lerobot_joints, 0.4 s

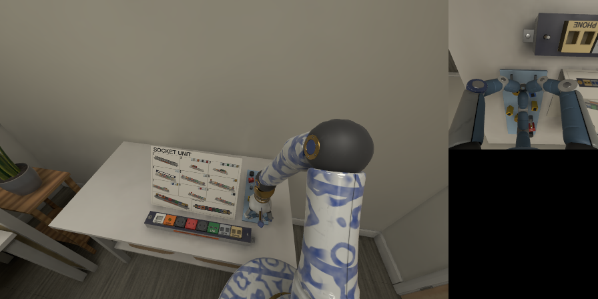R joints -2 32 13 127 -19 22 -30, 409 84 73, 1 0 -100, 49 87 0, 12, tips 0 -15 132, 12 7 132, -12 6 132. Torso joints 582. Base. Camera 22 165 812, 72 12 -69, 16 -99 0
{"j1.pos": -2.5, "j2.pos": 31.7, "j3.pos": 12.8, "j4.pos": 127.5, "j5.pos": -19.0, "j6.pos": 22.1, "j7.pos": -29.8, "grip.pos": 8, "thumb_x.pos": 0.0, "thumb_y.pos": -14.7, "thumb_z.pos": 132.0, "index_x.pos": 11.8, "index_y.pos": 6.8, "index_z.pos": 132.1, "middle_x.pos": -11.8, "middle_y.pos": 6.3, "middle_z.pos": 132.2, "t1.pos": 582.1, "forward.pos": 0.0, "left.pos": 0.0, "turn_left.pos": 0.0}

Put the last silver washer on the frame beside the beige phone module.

{"j1.pos": -6.5, "j2.pos": 26.0, "j3.pos": 17.6, "j4.pos": 138.8, "j5.pos": -26.7, "j6.pos": 18.0, "j7.pos": -38.1, "grip.pos": 0, "thumb_x.pos": 0.0, "thumb_y.pos": -12.1, "thumb_z.pos": 130.2, "index_x.pos": 7.8, "index_y.pos": 4.2, "index_z.pos": 129.3, "middle_x.pos": -7.6, "middle_y.pos": 3.7, "middle_z.pos": 129.4, "t1.pos": 582.1, "forward.pos": 0.0, "left.pos": 0.0, "turn_left.pos": 0.0}
